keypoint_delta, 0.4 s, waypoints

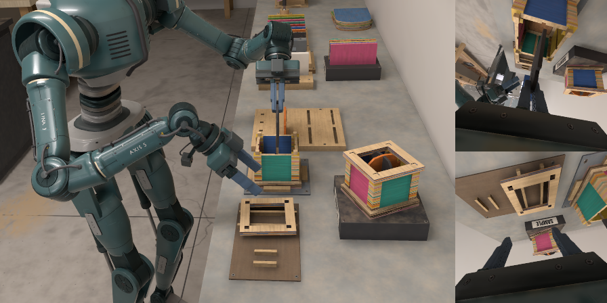R 21 628 938, 69 73 -3, 4 0 100, 82. L 90 566 1159, -8 67 -74, 99 0 -10, 5. Base. Camera 758, -3 51 86, 100 6 0

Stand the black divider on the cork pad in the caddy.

R500500500 L498510496495499501505499500 B500500500
